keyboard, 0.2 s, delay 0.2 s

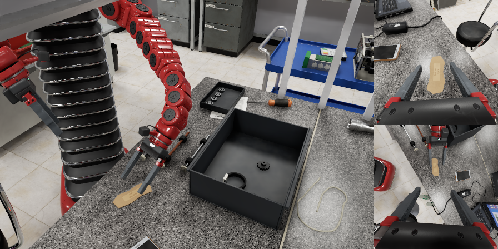R -333 449 605, 43 90 -5, 44 -26 -86, 80. L -161 679 622, -54 64 -55, -71 0 70, 74. Camera 732, 0 59 80, 100 -1 0

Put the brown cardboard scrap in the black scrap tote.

L> f9
